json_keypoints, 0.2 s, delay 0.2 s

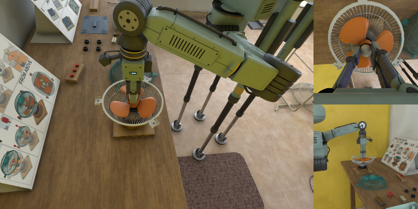R 661 91 144, 0 0 -100, -48 -88 0, 25. Base. Camera 844 437 575, -40 -50 -77, -84 53 10
{"arm": {"points": [661.4, 90.8, 264.1, 671.8, 110.8, 144.2, 650.4, 71.4, 144.1]}, "base": [0.0, 0.0, 0.000]}

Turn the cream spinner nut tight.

{"arm": {"points": [662.4, 90.4, 264.0, 660.1, 118.0, 144.0, 663.8, 63.1, 143.9]}, "base": [-0.2, 0.0, 0.000]}
